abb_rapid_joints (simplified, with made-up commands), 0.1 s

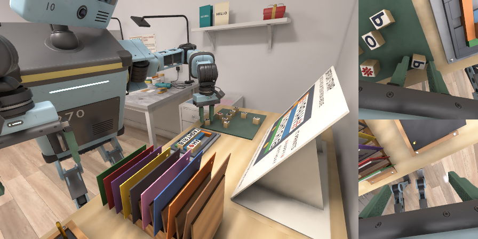R joints 134 43 -85 123 105 -96 82, 406 -158 161, -1 0 -100, 0 -100 0, 110. L joints 88 100 -65 134 88 -80 12, 317 431 36, -1 -1 -100, -40 -92 1, 35. Torso joints 341. Base. Camera 785 -124 366, -70 59 -41, 67 74 -7
T_ROB_R: MoveAbsJ [133.9,42.6,-85.4,123.1,105.0,-95.9,81.6], v10, fine, tool0;
T_ROB_R: g_MoveTo 110.0;
T_ROB_L: MoveAbsJ [87.6,100.1,-65.4,134.4,88.3,-79.7,12.1], v10, fine, tool0;
T_ROB_L: g_MoveTo 35.0;
Set_torso [340.6];
Set_base [0.0,0.0,0.0];

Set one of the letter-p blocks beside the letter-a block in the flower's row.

T_ROB_L: MoveAbsJ [87.6,100.2,-65.4,134.4,88.3,-79.7,12.0], v10, fine, tool0;
T_ROB_L: g_MoveTo 14.3;
